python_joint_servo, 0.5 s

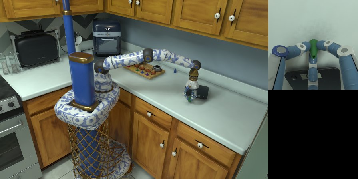R joints 75 64 9 42 -12 73 -116, 246 -622 40, -5 -6 -100, 66 74 -8, 14, tips 0 -14 146, 14 7 146, -13 7 146. Torso joints 579. Base. Camera -1049 -700 795, 81 32 -50, 40 -92 4
arm.servo_j([1.307, 1.115, 0.153, 0.730, -0.215, 1.270, -2.022])
arm.gripper.move(0.014)
arm.move_thumb(0.000, -0.014, 0.146)
arm.move_index(0.014, 0.007, 0.146)
arm.move_middle(-0.013, 0.007, 0.146)
torso.move(0.579)
base.move(0.000, 0.000, 0.000)

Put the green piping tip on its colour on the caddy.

arm.servo_j([1.248, 0.840, 0.172, 1.136, -0.208, 1.150, -1.938])
arm.gripper.move(0.000)
arm.move_thumb(0.000, -0.008, 0.143)
arm.move_index(0.002, 0.002, 0.141)
arm.move_middle(-0.003, 0.002, 0.141)
